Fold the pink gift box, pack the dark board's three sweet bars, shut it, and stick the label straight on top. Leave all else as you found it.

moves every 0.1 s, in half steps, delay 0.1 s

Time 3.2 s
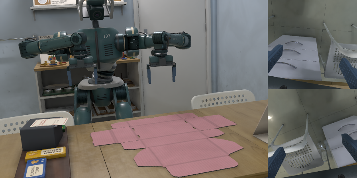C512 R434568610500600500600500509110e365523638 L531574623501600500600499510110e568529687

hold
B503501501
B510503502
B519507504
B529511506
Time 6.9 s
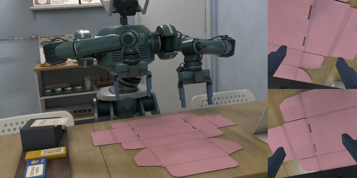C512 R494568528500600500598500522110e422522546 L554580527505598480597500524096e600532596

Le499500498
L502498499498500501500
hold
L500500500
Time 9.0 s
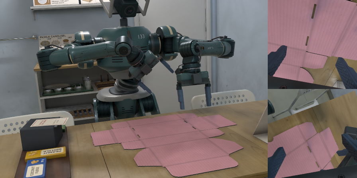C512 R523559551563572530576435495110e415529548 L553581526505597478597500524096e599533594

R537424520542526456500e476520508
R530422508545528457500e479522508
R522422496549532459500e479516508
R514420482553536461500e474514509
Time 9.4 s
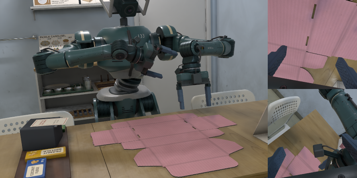C512 R533542557589532532544422456110e410532549 L553581526505597478597500524096e599532595

R504424468557536463500e482516509
R494432452562540467500
R488444437573542471500
R483458426585542474500
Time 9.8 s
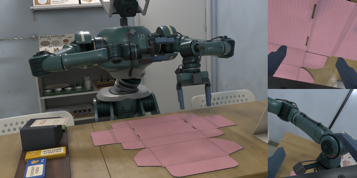C512 R534527552599500515512437423110e405534551 L553581526505597478597500524096e599532594

R482478421593538481500e492500503
R486496426597534486500e502490499
R489514438596526489500
R496522451595522490500
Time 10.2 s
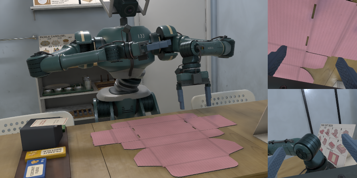C512 R531519536597487478478498402110e403534552 L553581526505597478597500524096e599532594

R499528461593520491500
R503530473591518493500
R504534482590518494500
R503538490586518496500e515466494 Le500500500
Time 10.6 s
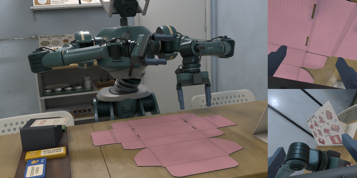C512 R530525525590507458465569437110e406530550 L553581526505597478597500524096e599532594

R501540502585518497500e514464495 Le499500498
R497540510584520500500e515466497
R496540515580522504500e515470497
R495542524574524506500e518470497
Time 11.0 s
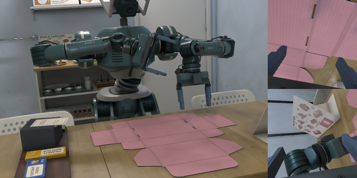C512 R530534525584533458462593497110e409523549 L553581526505597478597500524096e599532594

R491546529574526510500e518474497
R485548531571528515500e520474497
R480552537567530520500e520476497
R471556539562532527500e525482497
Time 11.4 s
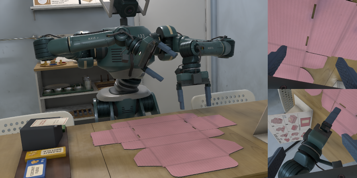C512 R528544530573560468462576553110e413517549 L553581526505597478597500524096e599532594

R464560539553534535500e529482496
R457558536544530540500e529486496
R455550530535526541500e529492496
R455542523526520538500e529496496
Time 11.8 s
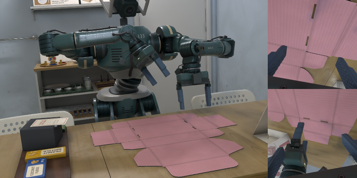C512 R521556539549585482466538586110e419514548 L553581526505597478597500524096e599532594

R457536519517516537500e525498497
R460528517514514532500e520498497
R464522512511512529500e520500497
R468516511507510527500e520502497
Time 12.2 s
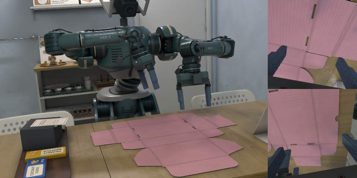C512 R511564543523597491471515595110e424513547 L553581526505597478597500524096e599533594

R474512509505508521500
R479508508503506518500
R484506505502504513500
R488504504503502510500
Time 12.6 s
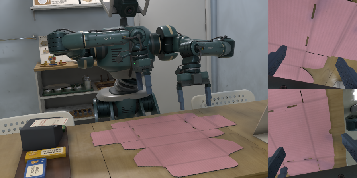C512 R505567545506600495476507597110e427513547 L553581526505597478597500524096e599532594

hold
R497500500
hold
hold
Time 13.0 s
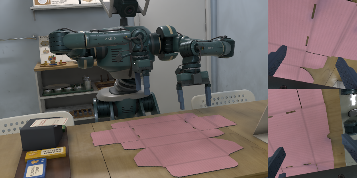C512 R504567546501600496476504597110e428513547 L553581526505597478597500524096e599532594

hold
R502540499 L485532489
R502578499 L469562478
R502594499 L467568475
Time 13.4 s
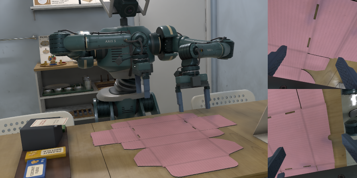C512 R504573546501600496476504597110e428515547 L551585524505597478597500524096e598534594

R502586499500502500500 L473552480
R503580500 L481540487
R502566499 L487528489
R500548500 L494520495
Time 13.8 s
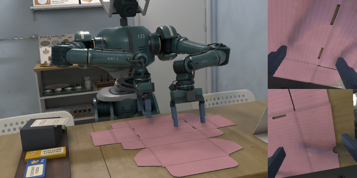C512 R504589545501600496477504597110e429525546 L546595521505598478597500524096e592540589

R500532500 L499514498
R500524500 L500512500
R499516498 L500514500
R500514500
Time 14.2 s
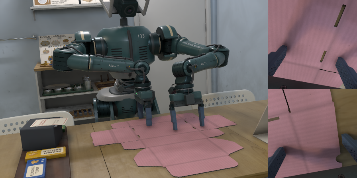C512 R504598545501600496477504597110e430530546 L545598520506597478597500524096e591541589

R502514499 L500514500
hold
hold
hold
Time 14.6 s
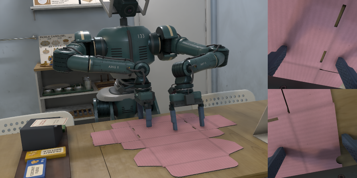C512 R504599545500600497477503597110e430530546 L545598520506597478597499524096e591541589

R500508497 L500522500e501502502
R502506493 L500530500
R506504478 L500538500
R508504464 L500544500
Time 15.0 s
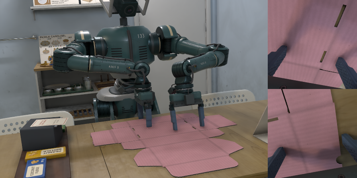C512 R504599545500600497477503597110e430530546 L545598520506597477597499524096e591540589

R508496470 L500546500
R508488477e504484499
R507478480
R510470480 L498546507
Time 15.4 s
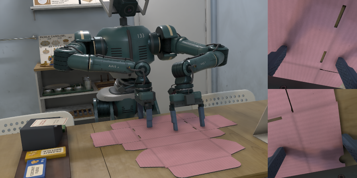C512 R504597542499600497476503597110e431530546 L546598519507597476597499525096e590540588

R511468477
R511468475
R513468473
R511472472
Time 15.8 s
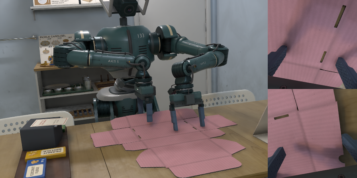C512 R504592541499600498475502597110e431526546 L546598519507597476597499525096e590540588

R511476472
R511484477
R503512508
R494540536
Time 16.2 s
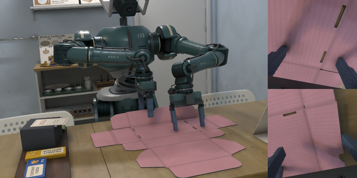C512 R505586538500600497476502597110e432524546 L546598519507597476597499525096e590540588

R491556542
R495554521
R500538507e500510500
hold
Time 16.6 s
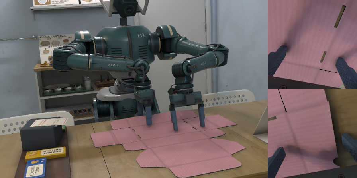C512 R504597545501600496477504597110e430529546 L546598519507597476597499525096e590540588

hold
hold
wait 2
R501504494
hold
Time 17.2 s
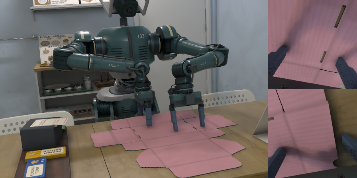C512 R504598545501600495477505597110e430529546 L546598519507597476597499525096e590541588

hold
hold
R505504484500498500500
R508504474500494500500
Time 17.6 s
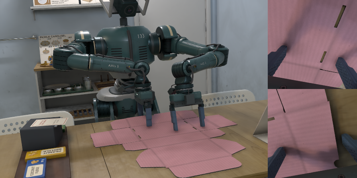C512 R504598545501600495477505597110e430529546 L546598519507597476597499525096e590541588

R508504474
R507502480
R506492481
R506480478
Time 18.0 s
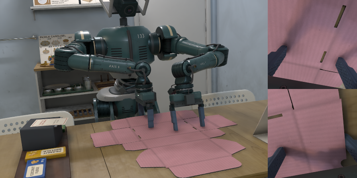C512 R505598542501600496474504596110e431530546 L546598519507597476597499525096e590541588

R508472474
R509470471
R508470470493502498500
R509470468488502497500
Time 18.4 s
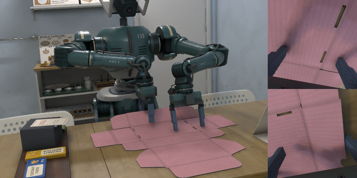C512 R506591539501600497474504596110e432527546 L546598519507597476597499525096e590541588

R510468466484502495500
R510468463484502495500
R512470459485502496500
R514472455485500496488
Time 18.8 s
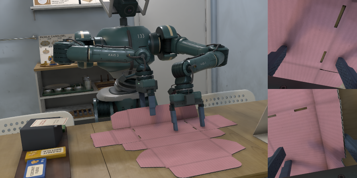C512 R507584533503599486475514596110e431523546 L546598519507597476597499525096e590541588

R512480456484500495500e501480502
R512488456484502495481
R511498457485502496500
R510506460486500498482
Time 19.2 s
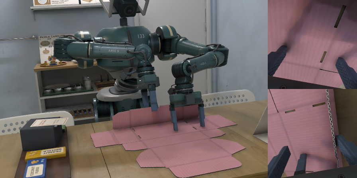C512 R509581526506597476475525594090e432520546 L546598519507597476597499525096e590541588

R510516466488500497500
R509520468489500495486
R505526474493500498500
R505530479494500499495
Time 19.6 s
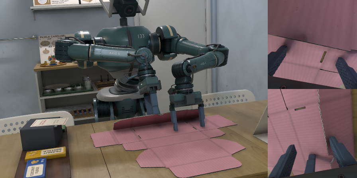C512 R511583519509594467476534591064e433521546 L546598519507597476597499525096e590541588

R503534483
R503538483
R502536486
R500526493500502500504
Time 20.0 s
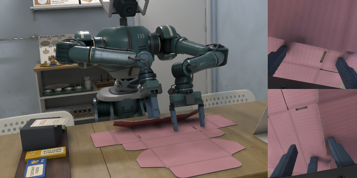C512 R512586517509594466476535591060e434523546 L546598519507597476597499525096e590541588

R483494515506500501500
R462462540514500505500
R444448556516500505500e448460506
R434452566518500504500
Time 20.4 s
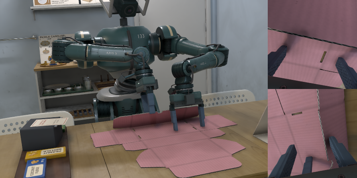C512 R507581523507596472475528593064e430521546 L546598519507597476597499525096e590541588

R424466568519500506500
R419478569520500507500
R418492570522500506500
R418512568522500506500
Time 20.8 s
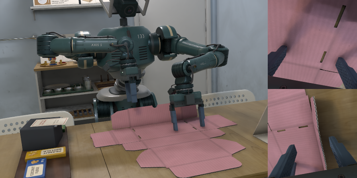C512 R490573538504599485475515596064e416516548 L546598519507597476597499525096e590541588

R432548552522500506500
R449574535519500506500e464532512
R472554516514500505500
R491520504
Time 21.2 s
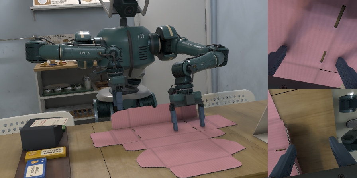C512 R477583548500600499474501597064e403521552 L546598519507597476597499525096e590541588

hold
hold
R500548500 L498548507
R498584497 L498550507
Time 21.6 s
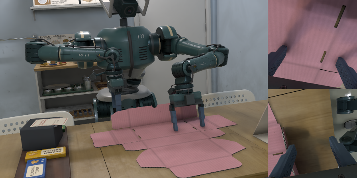C512 R476584549500600500474500597064e402521552 L546598519507597476597499525096e590541588

R494566475 L498552507
R492524452
R496504444
R505502449 L498554507
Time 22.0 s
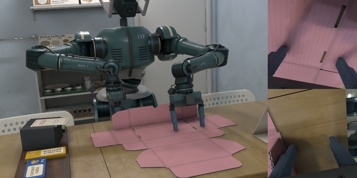C512 R475596544500600500474500597064e402527552 L546598519507597476597499525096e590541588

R517502453
R526504454e529498489
R535504457e539498486
R546504461e544496485
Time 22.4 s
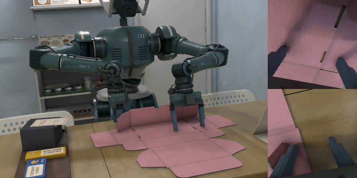C512 R478595534499600500475499597061e406528550 L546598519507597476597500526096e590541588

R563506474
R577510486
R574514506
R555504517501498502481
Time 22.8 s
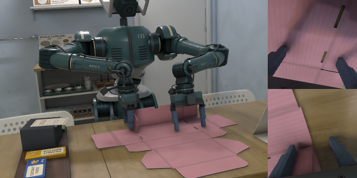C512 R490596530500600500475500597064e417528547 L547598518507597476596499527097e590541589

R544502530
R534502532500500500460
R523504518502500499460
R513504501502500499460
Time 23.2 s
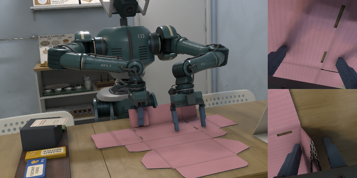C512 R498595536500600499475501597039e425528546 L547598518508597475596499527097e590541588

R505504494502500499465
R503504500503498500500
R501504504
hold
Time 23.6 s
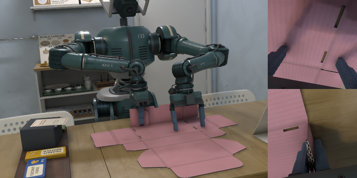C512 R500595535500600498475502597010e426528546 L546598519507597476597499524096e591541589

hold
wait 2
L498524507
L498494507
L498466507
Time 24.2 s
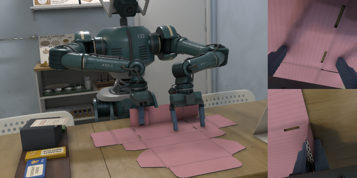C512 R500595535500600498475502597009e426528546 L546598519506597477597499523096e590541588

R500504507 L500436503
R514504529500502500500 L506424508500506500500e512460503
R529504553 L511424515502516499500e519454509
R536504566501502502500 L514436522503526498500e518468511
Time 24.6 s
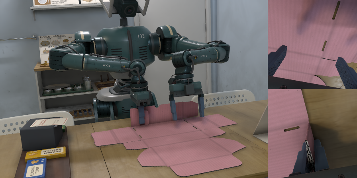C512 R500595537500600500475500597009e427528546 L545589520505597478597500523096e592535589

R536504563503504500521 L512448531505532496468e523474518
R521504539 L511462539505534496500e527482523
R506498515 L513472545505536496500e529486526
R501476504e503480498 L512478551508536497500e530488528
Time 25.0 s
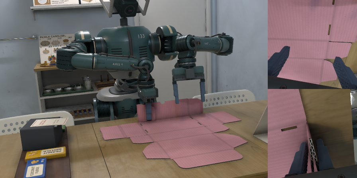C512 R507596550500600500478500598022e434529546 L548575527502598480600497500081e597529593

R500450503 L513484555508536497500
R500424503 L511490556505536496500
R502408499500500500540 L511494556505536496500
R520414480500500497540 L511494556505536496500
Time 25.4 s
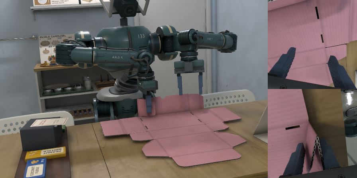C512 R508588551500600500478500598030e433523546 L551571537500599483597496476064e604527599

R540436460502498496540 L511494556506536498500
R560470443501498492540 L511498556506536498500
R574500431502500486537 L511498559506536495500
R570534434504500485500e550526503 L511498559506536495500
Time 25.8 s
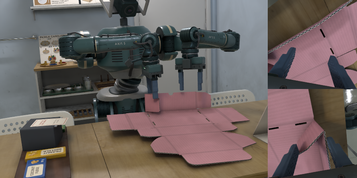C512 R515572543504600501477500597060e439518546 L553569551498599487585495447064e609527607

R556556444502500486500 L511498556505536496500
R531542468500500490500 L511500556506536498500
L510502557506536498500
L510504557505534496500
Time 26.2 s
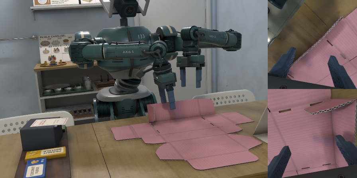C512 R527579532513599504477499597088e447524547 L556569563497600492567496426064e614527615

L513506558505534496500
L513514552506536495500e517496537
L513524548506536495500
L510538535506536498500
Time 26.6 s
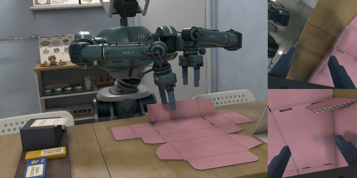C512 R527579532513599503477500597088e447524547 L558570576499600496544497410064e617527623

L510548520506534498500
L506532508503520498500
hold
hold
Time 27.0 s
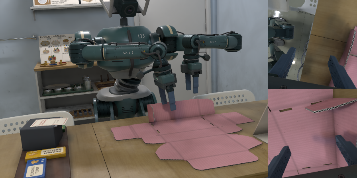C512 R527580532513599503477500597088e447524547 L560578581500600500523500403064e618530627

L499500498500500500500
hold
hold
hold
R500498503
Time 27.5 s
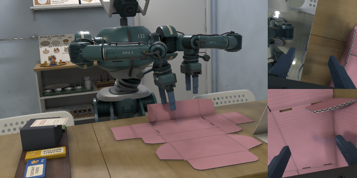C512 R527580532513599503477500597088e447524547 L560578581500600500523500403064e618530627

hold
hold
hold
R519534489500502500500 L512524493
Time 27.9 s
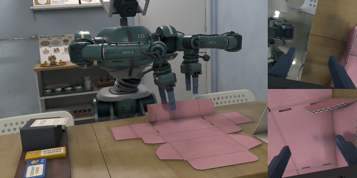C512 R527579532513599503477500597088e447524547 L560578581500600500523500403064e618530627

R535564477 L528546487500502500500
R539570476501502502500 L534556485
R532558479500502500500 L531556485
R524544485499502498500 L531554485498502501500
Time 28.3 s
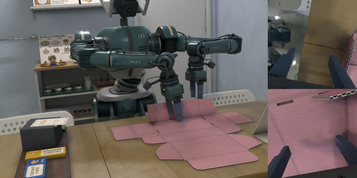C512 R534591528513599503479499598088e454530549 L565588578500600500522500402064e619532629

R516532488 L529550486
R511522495 L518532491
R503522498 L510510493
R500522500 L516500478
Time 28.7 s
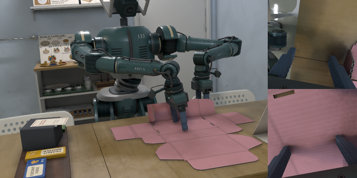C512 R537598526513599503479500598088e460534551 L570596576500600500521500402064e619535632

R498528501 L528498460
R498538501 L527500453
R498548501 L517502453
R498550501 L506502451
